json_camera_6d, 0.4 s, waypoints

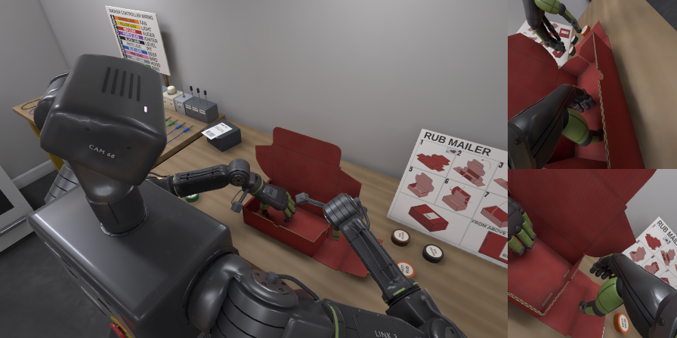R 247 162 881, 9 72 69, 49 -64 60, 62, tips 15 8 125, 21 85 125, 4 86 125, -12 86 122, -28 88 110. L 76 156 1027, 12 62 78, -96 -12 25, 51, tips 15 -14 125, 21 -80 125, 4 -80 125, -12 -80 121, -27 -82 109. Base. Camera 797, -6 -77 -64
{"right": {"position": [0.247, 0.162, 0.881], "rotation": [-0.869, -0.282, 0.406, 0.486, -0.637, 0.598], "gripper": 0.062, "thumb": [0.015, 0.008, 0.125], "index": [0.021, 0.085, 0.125], "middle": [0.004, 0.086, 0.125], "ring": [-0.012, 0.086, 0.122], "little": [-0.028, 0.088, 0.110]}, "left": {"position": [0.076, 0.156, 1.027], "rotation": [-0.250, 0.774, -0.581, -0.961, -0.124, 0.247], "gripper": 0.051, "thumb": [0.015, -0.014, 0.125], "index": [0.021, -0.080, 0.125], "middle": [0.004, -0.080, 0.125], "ring": [-0.012, -0.080, 0.121], "little": [-0.027, -0.082, 0.109]}, "base": [0.000, 0.000, 0.000]}

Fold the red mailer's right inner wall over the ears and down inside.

{"right": {"position": [0.247, 0.193, 0.909], "rotation": [-0.865, -0.282, 0.414, 0.492, -0.631, 0.599], "gripper": 0.061, "thumb": [0.015, 0.008, 0.125], "index": [0.021, 0.086, 0.125], "middle": [0.004, 0.086, 0.125], "ring": [-0.012, 0.086, 0.122], "little": [-0.028, 0.089, 0.109]}, "left": {"position": [0.073, 0.166, 1.035], "rotation": [-0.256, 0.769, -0.585, -0.963, -0.154, 0.220], "gripper": 0.055, "thumb": [0.015, -0.014, 0.125], "index": [0.023, -0.087, 0.127], "middle": [0.003, -0.080, 0.125], "ring": [-0.012, -0.080, 0.121], "little": [-0.027, -0.082, 0.109]}, "base": [0.000, 0.000, 0.001]}
